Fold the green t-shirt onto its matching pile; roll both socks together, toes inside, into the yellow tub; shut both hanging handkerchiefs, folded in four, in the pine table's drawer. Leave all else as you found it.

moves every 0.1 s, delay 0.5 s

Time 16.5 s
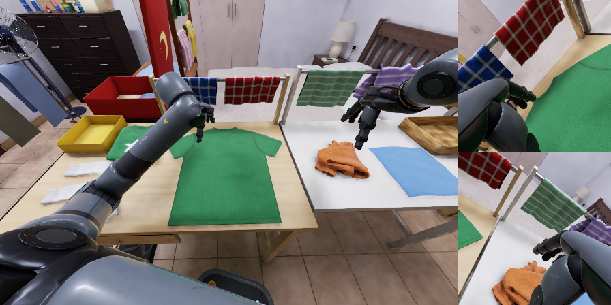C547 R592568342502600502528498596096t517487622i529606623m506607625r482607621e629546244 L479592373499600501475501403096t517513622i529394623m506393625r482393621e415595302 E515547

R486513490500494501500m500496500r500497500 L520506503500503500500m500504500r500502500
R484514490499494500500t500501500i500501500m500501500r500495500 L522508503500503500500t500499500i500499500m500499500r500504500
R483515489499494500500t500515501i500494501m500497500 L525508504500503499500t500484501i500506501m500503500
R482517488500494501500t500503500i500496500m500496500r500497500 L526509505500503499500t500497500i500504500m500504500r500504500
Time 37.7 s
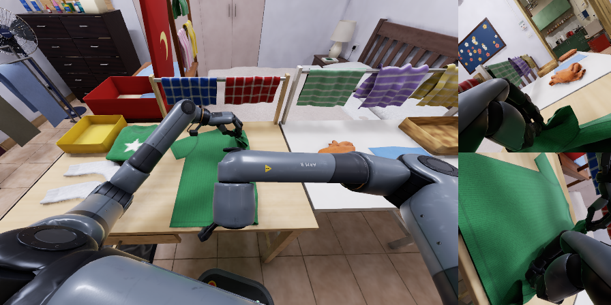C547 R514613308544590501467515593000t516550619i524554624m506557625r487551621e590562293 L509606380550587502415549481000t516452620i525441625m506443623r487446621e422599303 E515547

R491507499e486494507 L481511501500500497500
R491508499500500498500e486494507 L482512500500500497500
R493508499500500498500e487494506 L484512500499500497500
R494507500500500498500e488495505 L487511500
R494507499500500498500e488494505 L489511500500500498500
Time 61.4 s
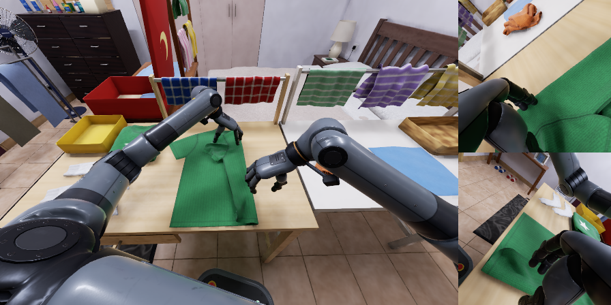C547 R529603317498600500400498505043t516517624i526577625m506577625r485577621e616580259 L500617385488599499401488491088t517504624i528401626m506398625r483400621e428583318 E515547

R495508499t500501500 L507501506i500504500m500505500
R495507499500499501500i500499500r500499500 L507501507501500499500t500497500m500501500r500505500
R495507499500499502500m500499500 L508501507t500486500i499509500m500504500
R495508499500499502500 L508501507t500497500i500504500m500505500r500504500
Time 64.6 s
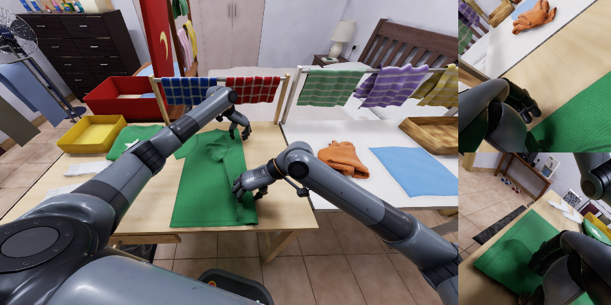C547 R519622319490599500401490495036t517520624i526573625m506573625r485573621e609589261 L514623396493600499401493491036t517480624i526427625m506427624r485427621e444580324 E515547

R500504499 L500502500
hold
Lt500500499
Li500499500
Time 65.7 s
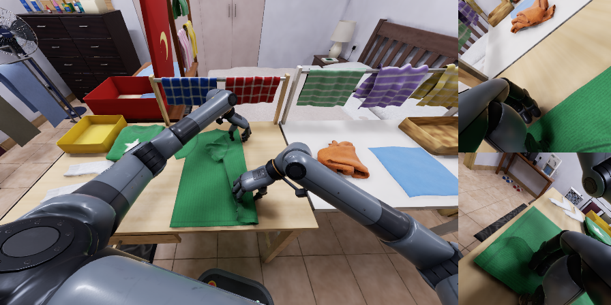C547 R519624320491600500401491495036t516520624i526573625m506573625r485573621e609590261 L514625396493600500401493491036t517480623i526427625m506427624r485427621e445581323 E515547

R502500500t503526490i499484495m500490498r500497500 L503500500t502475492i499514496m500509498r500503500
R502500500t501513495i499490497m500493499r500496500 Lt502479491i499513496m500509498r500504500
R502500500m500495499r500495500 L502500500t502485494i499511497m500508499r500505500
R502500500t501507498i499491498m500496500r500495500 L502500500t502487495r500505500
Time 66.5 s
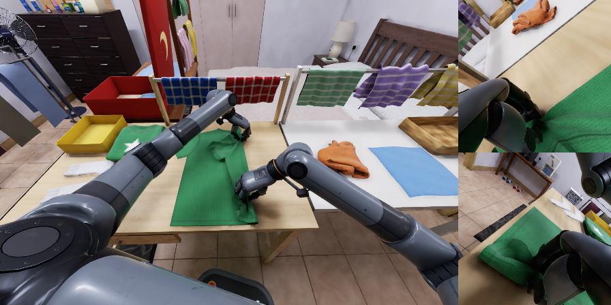C547 R520624320491600500401491495001t518544618i525560622m506562622r486564621e609590261 L515625396495600499401495491002t518457618i525440622m506437622r486435621e445581323 E515547

R502501500t502516493i499486495m500493498 L502500501t502482492i499516495m500507498r500503500
R502500500i499485495 L502500500t502481491i499516494m500507498
R502500500t502520490i499483493m500492497r500499500 L502501500t502479490i499517493m500508497
R502501500t503521490i499482493m500492497r500498500 L502501500t502478489i498518492m500509497r500502500
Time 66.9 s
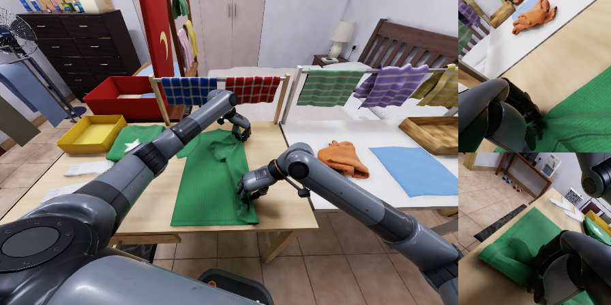C547 R521624320491600500401491495000t518543619i525560623m506560623r486559621e610590260 L516625396495600500401495491000t519457619i525440623m506440623r486440621e446581323 E515547

R502501500t503522489i498482492 L502500500
R502501501t503522489i498481492m500491496r500498500 L502500500t503477489i498519493r500502500
R502501500t503522489 Li498520492m500509496
hold
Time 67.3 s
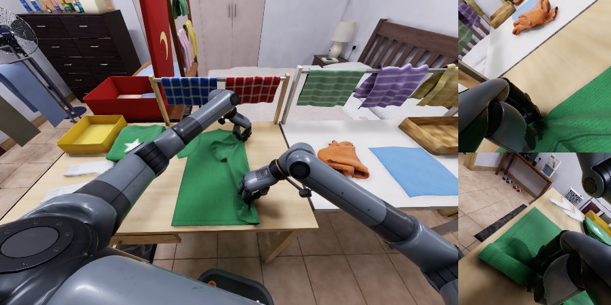C547 R522624320490600500401490495000t518543620i525559624m506559623r487556621e610589260 L517625396495600499401495491000t519457620i525441624m506441623r487444621e447581323 E515547

L501500500t503476488i498521491m500510496r500502500
Rt503523488m500490496r500499500
Ri498480492
Lt503475487
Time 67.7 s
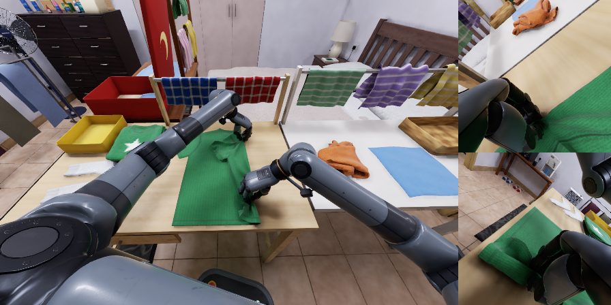C547 R523624320490600500401490495000t518544620i525559624m506559624r487555621e610589260 L518625396495600499401495491000t519457620i525440624m506442624r487445621e447581324 E515547

hold
Rr500499500
Ri498480491m500490496
hold
Rt503524488
hold
R499499500 L499499500
R498496500i498479491r500499499 L498496500
R496491500m500489495 L496491500
R493486500 L493487500
R491483500r500499500 L492484499i498522491r500501500
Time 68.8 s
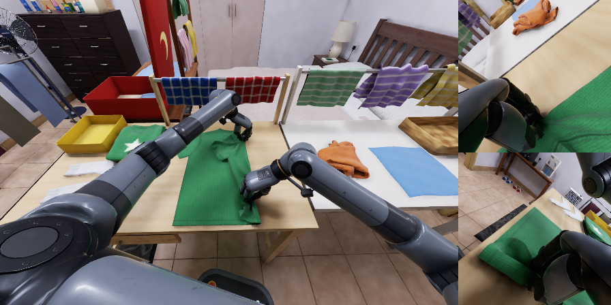C547 R523624320490600500401490495000t518544620i525559625m506558624r487553621e610589259 L518625396495600500401495491000t519457621i525441625m506443624r487447621e448581324 E515547

R490482500 L491483499
R489482500t503525487 L490483499m500510495
R489482501500501500500 L489484500500500499500t503474487
R487482500500502500500 L487483499500500498500e486494500
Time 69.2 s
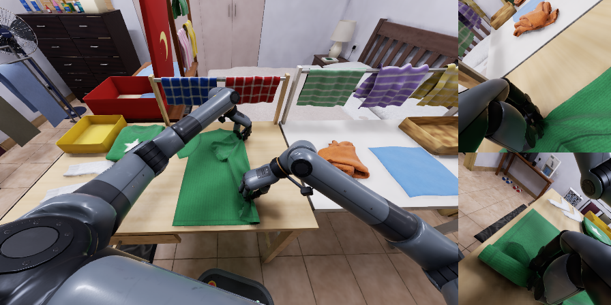C547 R522621320491600500401491495000t518544621i525559625m506558624r487552621e610589260 L516622396495600500401495491000t519457621i525441625m506443624r487447621e446580324 E515547

R484481500500503500500 L485482499
R482481500500503500500 L484482499500500498500r500501500
R482480500500502500500 L484482499i498523490m500511495
R482480500500502500500 L482482500500500498500
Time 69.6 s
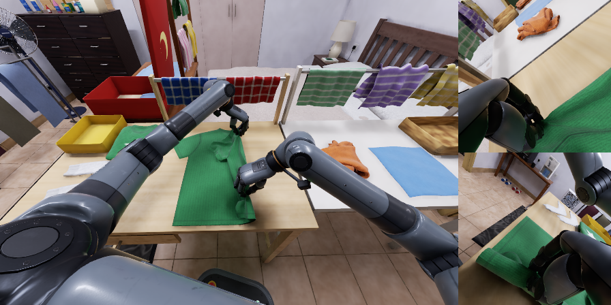C547 R517613320491600500401491495000t517544621i525559625m506558624r487552621e609587264 L512615396495600500400495491000t519457621i525441625m506443624r487448621e443579324 E515547

R480481499500502500500 L482482500
R480482499500502500500 L482483499499500498500t503474486
R481484500501503500500 L482485499499500498500
R481485500501503500500 L482486500500500498500
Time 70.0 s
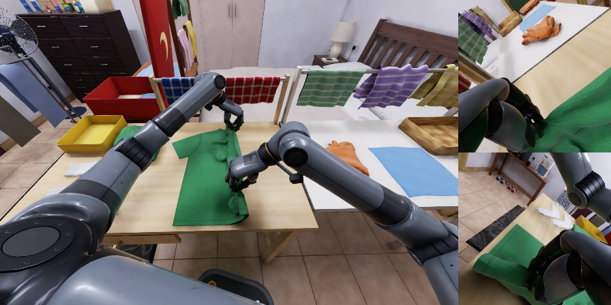C547 R510605320491600500400491499000t517544621i525559625m506558624r487552621e606585270 L506607395498600500400498491000t519457621i525440625m506443624r487449621e437577324 E515547

R480486499500502500500 L481486500500500498500
R479486499500502499500 L480487499500500498500
R477486499500502499500 L478487499500500497500
R476487499500503499500 L478488499500500497500
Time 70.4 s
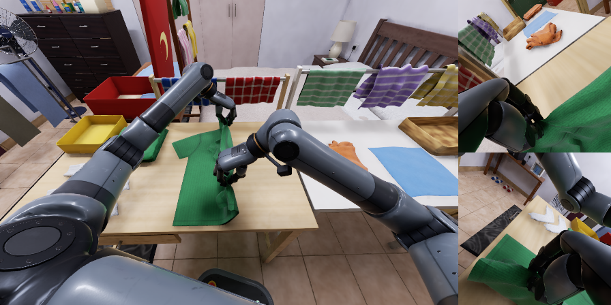C547 R501597320491600500400491502000t517544621i525559625m506558624r487552621e601583277 L498600395501600500400501491000t519457621i525441625m506443625r487449621e431575323 E515547

R477488499500503498500 L478488499500500497500
R480489500 L480489500500500498500
R482490500501502499500 L482491500499500498500
R486493500500503499500 L486493500499500497500
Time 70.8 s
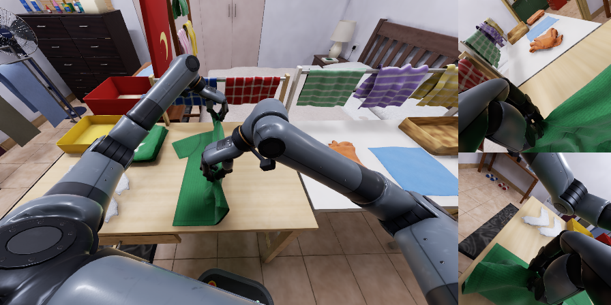C547 R492591320492600500400492505000t517544621i525558625m506558624r487552621e595580283 L490594395504600500400504491000t519457621i525441625m506443625r487449621e426574321 E515547

R490495499500503499500 L491495500500500497500
R494497499 L495497499
hold
hold
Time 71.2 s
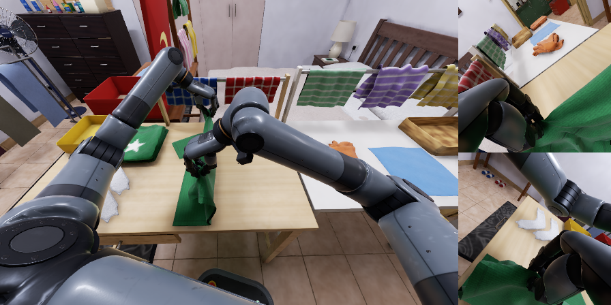C547 R483585319494600500401494509000t517544621i525558625m506558624r487552621e587575290 L481589395508600501401509491000t519457621i525441625m506443625r487449621e421573319 E515547

hold
hold
L500500500
hold
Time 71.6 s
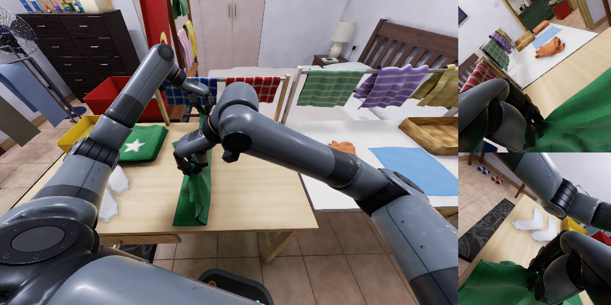C547 R479584319495600500401495512000t517544621i525558625m506558624r487552621e583573293 L477587395512599500401512491000t519457621i525441625m506443625r487449621e418573318 E515547

hold
hold
hold
hold
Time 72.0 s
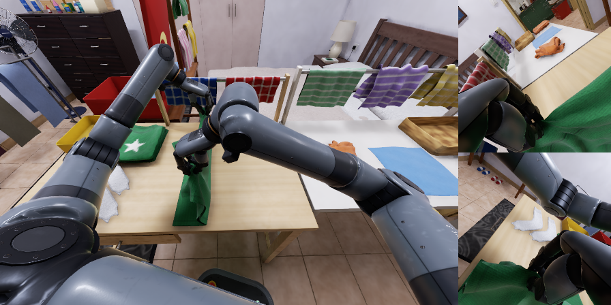C547 R479584319495600501401495512000t517544621i525558625m506558624r487552621e583573293 L477587395512599500401512491000t519457621i525441625m506443625r487449621e418573318 E515547

hold
hold
hold
hold
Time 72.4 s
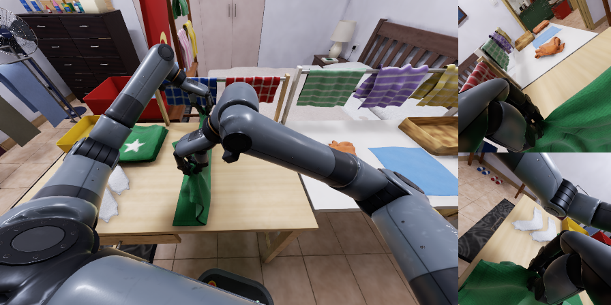C547 R479584319495600501401495512000t517544621i525558625m506558624r487552621e583573293 L477587395512599500401512491000t519457621i525441625m506443625r487449621e418573318 E515547

R497502500500500499500 L497501500500500498500
R492504500 L492504500
R486507499500501499500 L486507499500500498500
R482511499500501498500 L483509499500500497500
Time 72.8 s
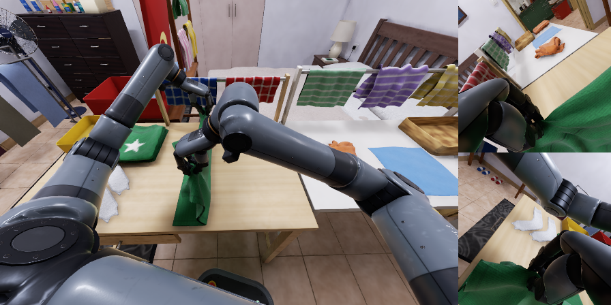C547 R479584319495600501401495512000t517544621i525558625m506558624r487552621e583573293 L477587395512599500401512491000t519457621i525441625m506443625r487449621e418573318 E515547

R479513499 L480511499500500497500
R478515499500501499500 L478513500500500498500
R478515499 L478513500500500498500
R479515499500500499500 L480513499500500498500
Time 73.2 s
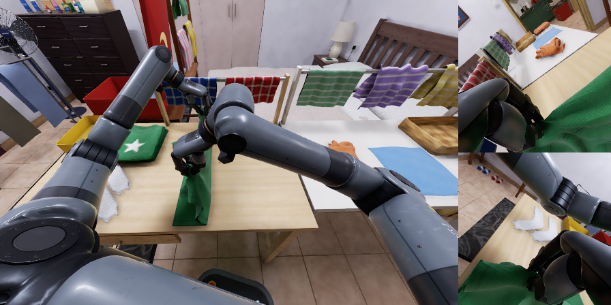C547 R476585319496600500401496512000t517544621i525558625m506558624r487552621e582573293 L475588395514599500401514491000t519457621i525441625m506443625r487449621e417573318 E515547

R481515499500501499500 L482513499500500498500
R483515499500501499500 L483514500500500498500
R483515499500501499500 L483515500500500497500
R483516499500500499500 L483516499500500497500
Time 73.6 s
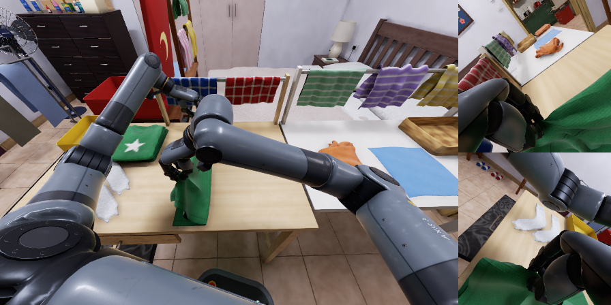C547 R467591319499600500401499513000t517544621i525558625m506558624r487552621e575573295 L466593395518598500402518491000t519457621i525441625m506443625r487449621e414576314 E515547

R484517499501500498500 L484516500500500497500
R484517499501501498500 L484516500500500497500
R485516499500501499500 L485515500500500498500
R486515499500501499500 L486515500500500498500
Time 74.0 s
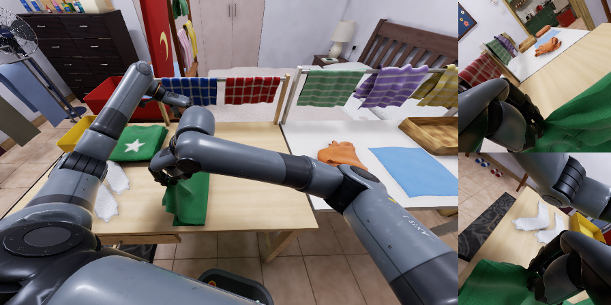C547 R459598319500600499401501514000t517544621i525558625m506558624r487552621e567574297 L458599395521598501403521491000t519457621i525441625m506443625r487449621e411578311 E515547

R486514499500500499500 L486514500500500498500
R486513499500500498500 L486513500500500498500
R485513499e486494502 L486513500500500498500
R485514500500500499500e487488504 L485513499500500498500
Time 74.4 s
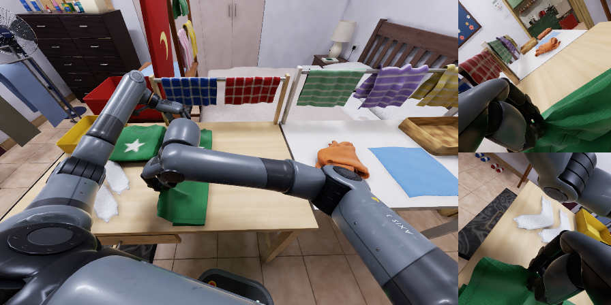C547 R452605319503600499401504515000t517544621i525558625m506558624r487552621e560575297 L451607394526597500404526491000t518457621i525441625m506443625r487449621e410580309 E515547

R487514500500500498500e487485504 L486512500500500498500
R488513499e487485504 L487512500500500498500
R489511500500500499500e489488502 L489510500500500498500
R490508500500500499500e488491501 L490508500500500498500
